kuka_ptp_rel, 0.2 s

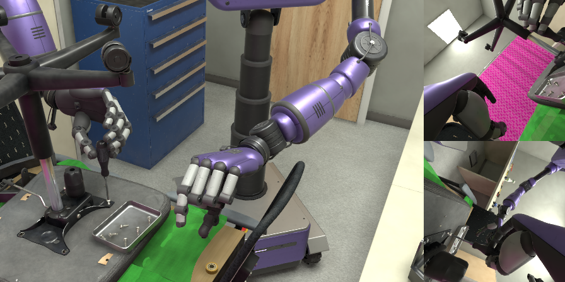R joints -19 107 -50 112 -114 -63 104, 531 -660 915, 97 -3 -25, 5 100 6, 26, tips 25 56 218, 36 107 219, 7 109 219, -21 102 213, -48 106 191. L joints 59 -15 -92 49 119 19 -68, 811 -474 846, 55 -51 -66, -27 64 -72, 45, tips 27 -33 218, 27 -131 220, 11 -76 130, -17 -70 116, -37 -68 104. Torso joints 508. Camera 1647 -705 1605, -81 26 -52, 29 96 2

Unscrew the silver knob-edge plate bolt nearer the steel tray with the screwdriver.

R: PTP_REL {A1 -2.26, A2 -0.40, A3 3.77, A4 -6.47, A5 -11.66, A6 -2.63, A7 8.76}
R: GRIP(10.8)
L: PTP_REL {A1 0.01, A2 0.03, A3 -0.01, A4 0.07, A5 0.08, A6 0.03, A7 -0.08}
